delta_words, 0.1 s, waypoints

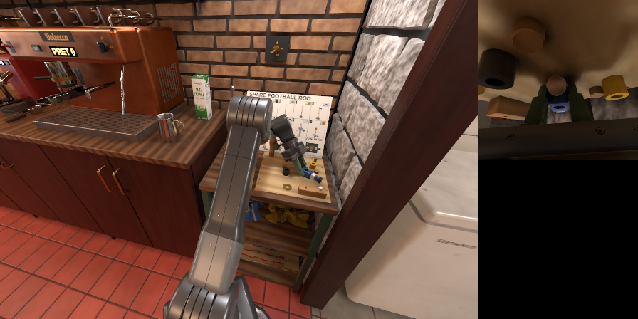R 281 511 619, 45 77 -46, 71 0 71, 25. Base. Camera 530, 0 59 81, 100 0 0

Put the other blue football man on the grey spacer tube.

R left 6 up 43 away 2 tipaway 0 close 24 B500500500
